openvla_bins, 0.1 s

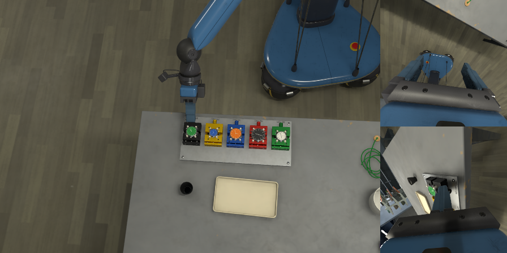R 2 -28 1430, 3 88 47, 14 -47 87, 0. L 595 -206 1247, 10 35 93, -99 16 4, 94. Camera 2218, -11 -34 -94

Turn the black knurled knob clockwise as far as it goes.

128 128 128 128 128 128 2 128 128 128 128 128 128 255
